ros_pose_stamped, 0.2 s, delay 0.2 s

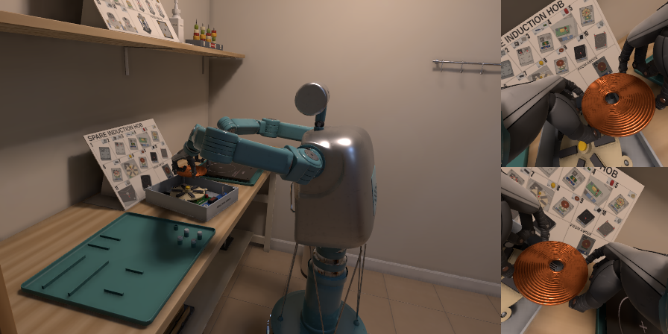R 605 108 89, -2 27 -96, 100 -2 -3, 42, tips 10 5 124, 20 91 125, 5 34 76. L 596 220 91, 1 -24 -97, -99 -15 2, 43, tips 12 -7 124, 20 -94 125, 6 -35 76. Base. Camera -121 1153 529, 39 -86 -32, -90 -43 6
right_pose: {position: {x: 0.6048, y: 0.1080, z: 0.0890}, orientation: {x: -0.710, y: -0.691, z: -0.085, w: 0.104}}
right_gripper: {position: 0.0424}
right_thumb: {thumb_x: 0.0100, thumb_y: 0.0051, thumb_z: 0.1236}
right_index: {index_x: 0.0204, index_y: 0.0910, index_z: 0.1248}
right_middle: {middle_x: 0.0055, middle_y: 0.0339, middle_z: 0.0759}
left_pose: {position: {x: 0.5961, y: 0.2196, z: 0.0913}, orientation: {x: 0.752, y: -0.648, z: 0.085, w: 0.088}}
left_gripper: {position: 0.0429}
left_thumb: {thumb_x: 0.0119, thumb_y: -0.0066, thumb_z: 0.1242}
left_index: {index_x: 0.0199, index_y: -0.0945, index_z: 0.1248}
left_middle: {middle_x: 0.0055, middle_y: -0.0346, middle_z: 0.0764}
base: {forward: 0.0000, left: 0.0000, turn_left: 0.000}

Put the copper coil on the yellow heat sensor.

right_pose: {position: {x: 0.6023, y: 0.1118, z: 0.0903}, orientation: {x: -0.705, y: -0.695, z: -0.088, w: 0.106}}
right_gripper: {position: 0.0278}
right_thumb: {thumb_x: 0.0138, thumb_y: 0.0069, thumb_z: 0.1241}
right_index: {index_x: 0.0228, index_y: 0.0870, index_z: 0.1253}
right_middle: {middle_x: 0.0054, middle_y: 0.0341, middle_z: 0.0764}
left_pose: {position: {x: 0.5960, y: 0.2158, z: 0.0925}, orientation: {x: 0.749, y: -0.651, z: 0.086, w: 0.089}}
left_gripper: {position: 0.0281}
left_thumb: {thumb_x: 0.0163, thumb_y: -0.0120, thumb_z: 0.1250}
left_index: {index_x: 0.0221, index_y: -0.0913, index_z: 0.1257}
left_middle: {middle_x: 0.0055, middle_y: -0.0340, middle_z: 0.0768}
base: {forward: -0.0110, left: -0.0056, turn_left: 0.128}
